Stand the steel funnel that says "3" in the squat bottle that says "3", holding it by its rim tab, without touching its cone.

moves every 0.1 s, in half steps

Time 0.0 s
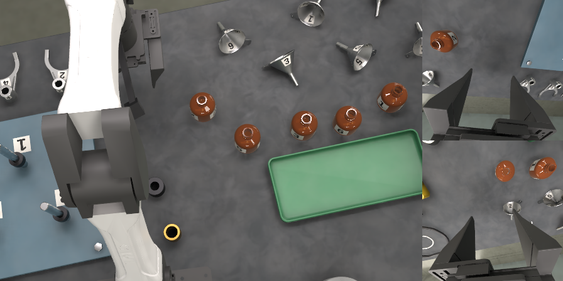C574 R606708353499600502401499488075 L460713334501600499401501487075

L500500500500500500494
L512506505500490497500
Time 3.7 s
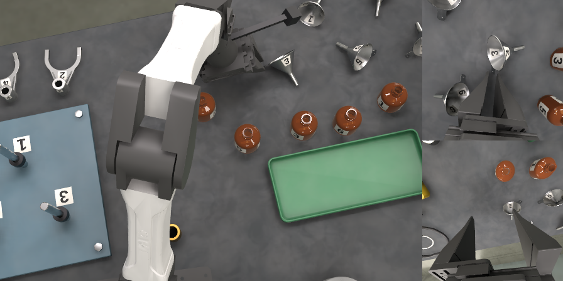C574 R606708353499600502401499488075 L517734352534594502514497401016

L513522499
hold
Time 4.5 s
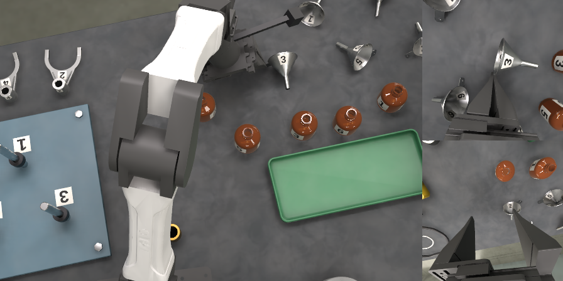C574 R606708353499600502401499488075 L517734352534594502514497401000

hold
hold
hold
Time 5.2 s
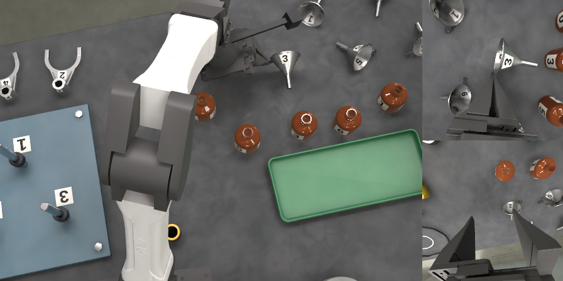C574 R606708353499600502401499488075 L518728352542590511509508401000

L509428498541514477500
L510438491541514477500
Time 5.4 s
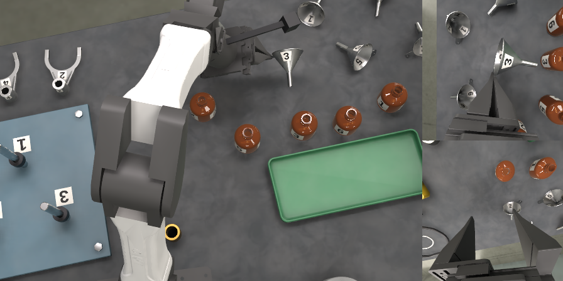C574 R606708353499600502401499488075 L519722351549584521506521402000

L512448486539516478500
L514454485539518481500
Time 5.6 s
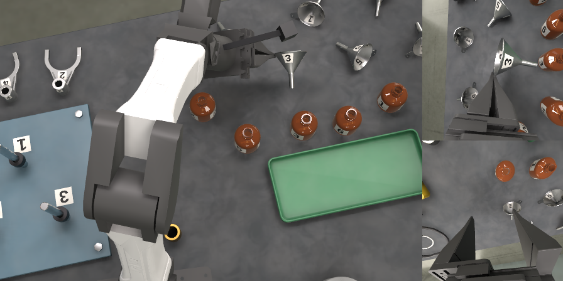C574 R606708353499600502401499488075 L520719351554580526504529404000

L512458484539518481500
L514460482541518482500
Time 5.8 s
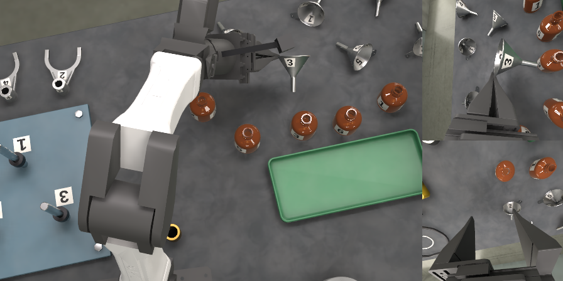C574 R606708353499600502401499488075 L521716349560573532500540408000

L519464480541520482500
L525466474541522482500
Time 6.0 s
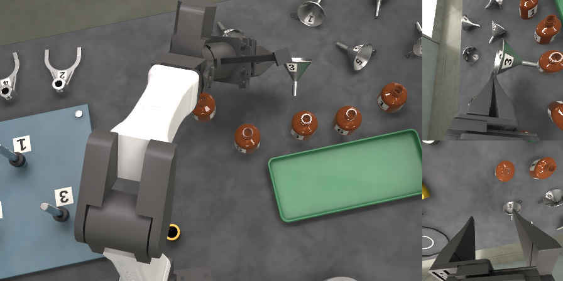C574 R606708353499600502401499488075 L523713347568563537497554416000

L523468471542522484500
L521470470542520487500
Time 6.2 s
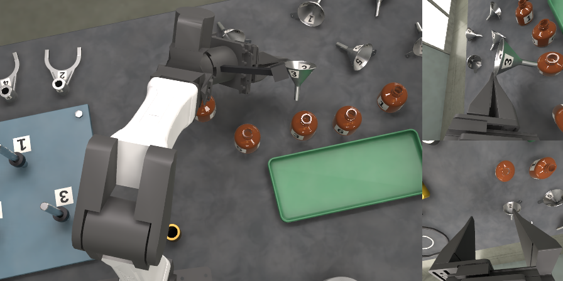C574 R606708353499600502401499488075 L525711345573555541494564423000

L520472471542520487500
L519474470542520487500
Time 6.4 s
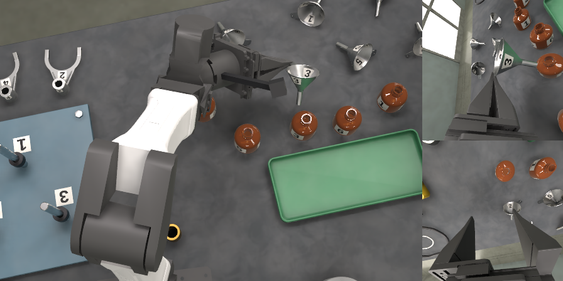C574 R606708353499600502401499488075 L526710343577547543493573432000

L517484468539522486500
L519492467537522488500
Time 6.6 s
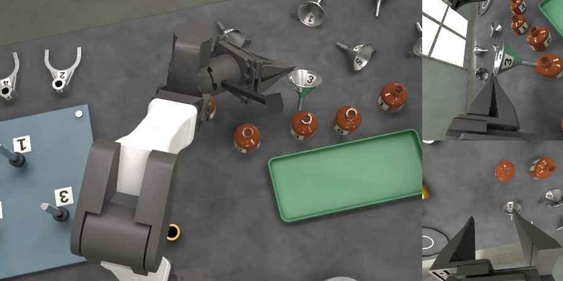C574 R606708353499600502401499488075 L528709340582538543493581442000

L519492470539520489500
L519496470537520491500
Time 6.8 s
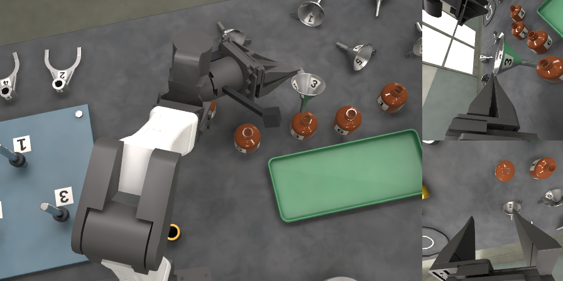C574 R606708353499600502401499488075 L529707338585529544493589455000

L517500468537520493500
L516502467537520493500
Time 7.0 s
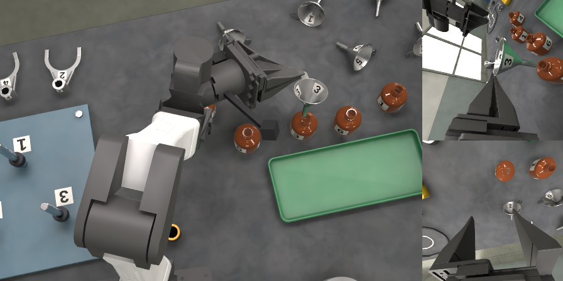C574 R606708353499600502401499488075 L531706336588522542492594467000

L514500468537520493500
L514498471539520492500
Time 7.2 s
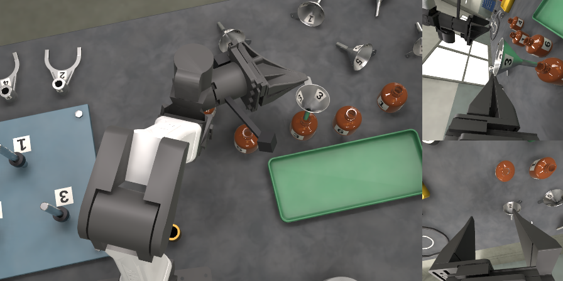C574 R606708353499600502401499488075 L532705333591515539493598479000

L513498472540520494500
L511500471537518496500
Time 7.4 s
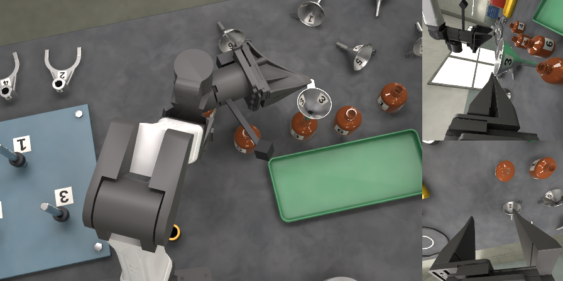C574 R606708353499600502401499488075 L533704331593507535495600493000

L507502478524512497500
hold
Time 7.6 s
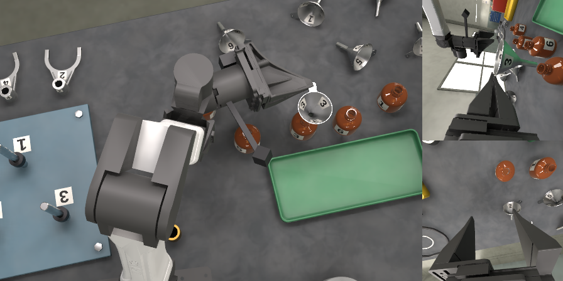C574 R606708353499600502401499488075 L533704330594504534496600500000

L503508492503504500500
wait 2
L497510497501502501500
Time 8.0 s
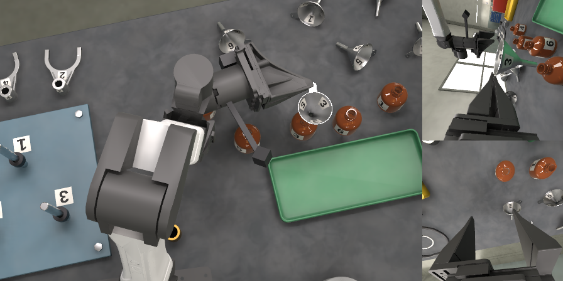C574 R606708353499600502401499488075 L533704330594504534496600501000

L493514504503498500500
L493514504
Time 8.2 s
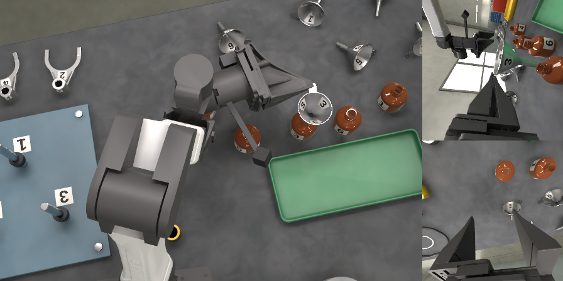C574 R606708353499600502401499488075 L533704331594504534495600501000

L494514505
L494510505
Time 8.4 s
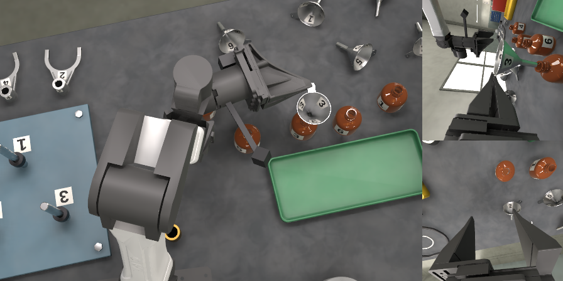C574 R606708353499600502401499488075 L532706331594504535496600502000

L496508504
L497504503501500499500
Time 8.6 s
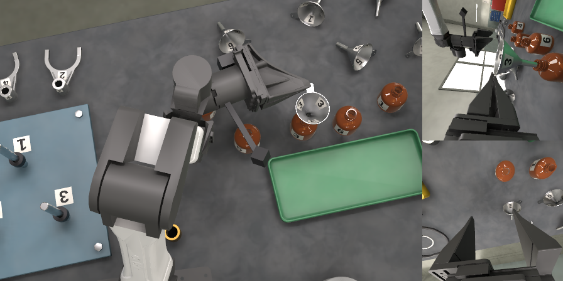C574 R606708353499600502401499488075 L532706331594504535495600501000

hold
hold
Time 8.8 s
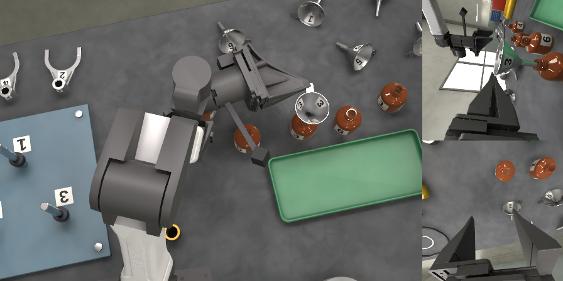C574 R606708353499600502401499488075 L532707332594504535496600502000

L499506501499500499500
L499514501497500500500
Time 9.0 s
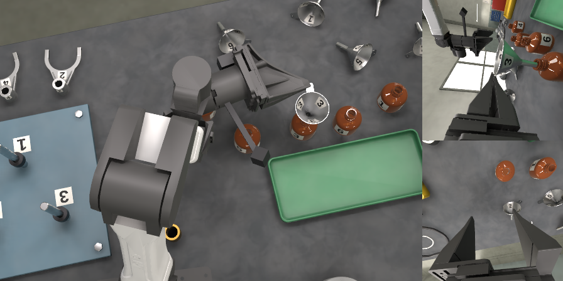C574 R606708353499600502401499488075 L532707332594503535496600502000

L497526500
L496532498501500501500
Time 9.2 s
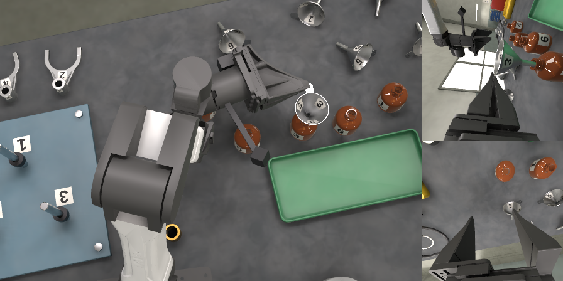C574 R606708353499600502401499488075 L532708332594504535496600501000

L496536498
L496530498501500501500
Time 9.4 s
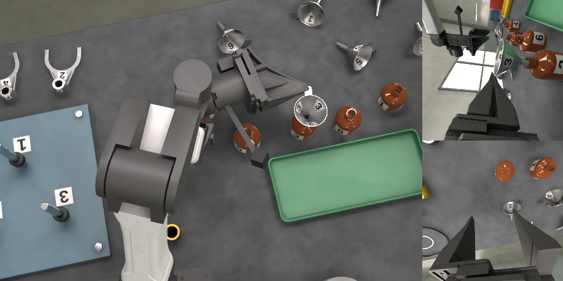C574 R606708353499600502401499488075 L532711332594504535495600501000

L497524500
L499516499
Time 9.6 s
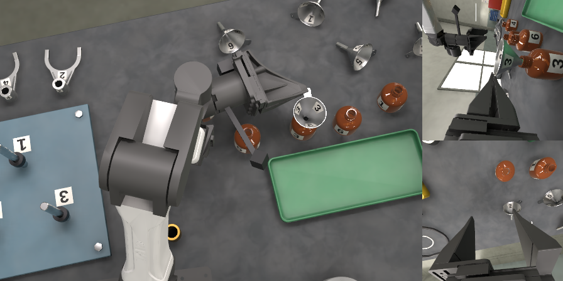C574 R606708353499600502401499488075 L532713332594504535495600501000

hold
hold
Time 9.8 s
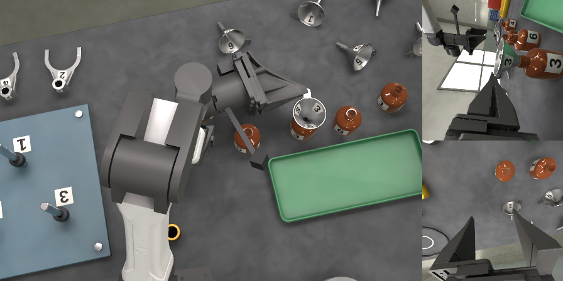C574 R606708353499600502401499488075 L532714332594504535495600501000

hold
L497506500501500501524
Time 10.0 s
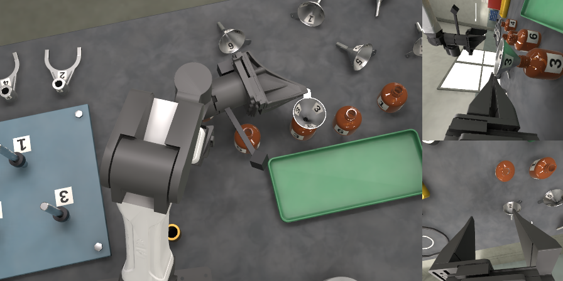C574 R606708353499600502401499488075 L532714332594504535495600501002

hold
hold
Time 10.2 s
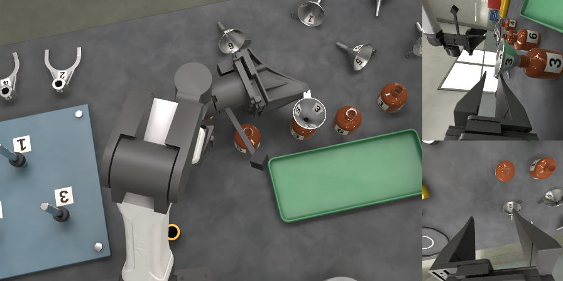C574 R606708353499600502401499488075 L532714332594505535495600502024

hold
L490500498
L473492497500502500500
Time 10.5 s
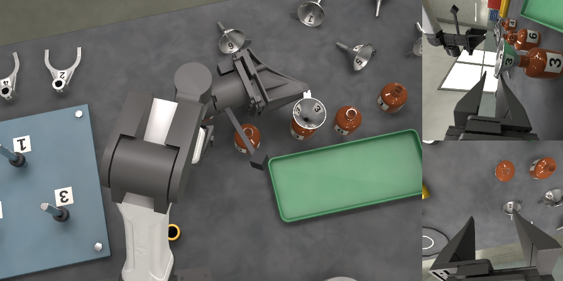C574 R606708353499600502401499488075 L532714332594504535495600502024

L459482496
L453470496503502500500
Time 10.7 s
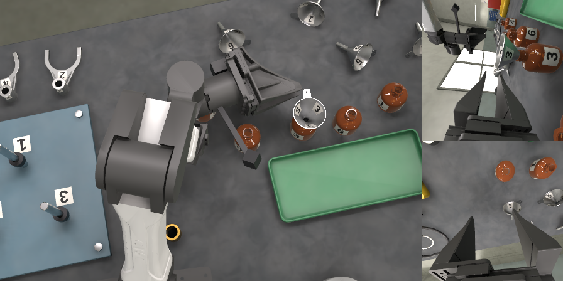C574 R606708353499600502401499488075 L529714332594505535495600501024

L452454497506502500517
L446438503506502500500
